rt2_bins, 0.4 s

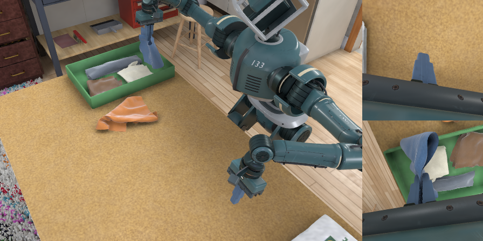R 304 -446 230, 11 1 -99, 99 8 11, 3. L 428 372 119, 27 -1 -96, 0 -100 1, 0. Base. Camera 871 787 999, -37 -62 -69, -86 51 1

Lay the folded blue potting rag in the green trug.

0 108 100 126 128 128 128 251 128 128 128 128 128 128 246 128 128 128
